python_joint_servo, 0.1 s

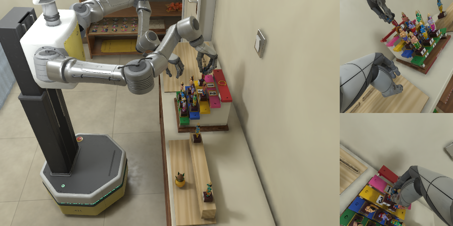R joints 89 36 -69 91 63 -88 67, 735 -36 252, -10 -12 -99, 99 6 -10, 6, tips 16 38 134, 25 59 136, 7 61 135, -11 54 131. L joints 76 64 -99 132 14 -59 97, 589 124 101, 20 -7 -98, -93 31 -21, 27, tips 15 -29 134, 25 -72 135, 6 -73 135, -11 -73 131. Torso joints 671. Base. Camera 605 -1189 1045, -2 73 -68, 100 4 1
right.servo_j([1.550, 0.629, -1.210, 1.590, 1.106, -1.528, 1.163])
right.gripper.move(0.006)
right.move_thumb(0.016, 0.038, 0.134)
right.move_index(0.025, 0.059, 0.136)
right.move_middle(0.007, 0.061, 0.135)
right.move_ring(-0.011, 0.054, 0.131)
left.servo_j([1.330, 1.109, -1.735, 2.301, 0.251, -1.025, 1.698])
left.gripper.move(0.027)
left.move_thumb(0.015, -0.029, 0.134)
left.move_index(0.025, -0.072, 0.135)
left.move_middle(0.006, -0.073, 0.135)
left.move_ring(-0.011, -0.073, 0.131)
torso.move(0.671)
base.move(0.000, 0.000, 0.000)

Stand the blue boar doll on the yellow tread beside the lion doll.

right.servo_j([1.521, 0.621, -1.212, 1.589, 1.088, -1.527, 1.222])
right.gripper.move(0.000)
right.move_thumb(0.015, 0.050, 0.131)
right.move_index(0.023, 0.052, 0.134)
right.move_middle(0.006, 0.056, 0.133)
left.move_thumb(0.015, -0.028, 0.134)
left.move_index(0.025, -0.072, 0.136)
left.move_middle(0.006, -0.072, 0.136)
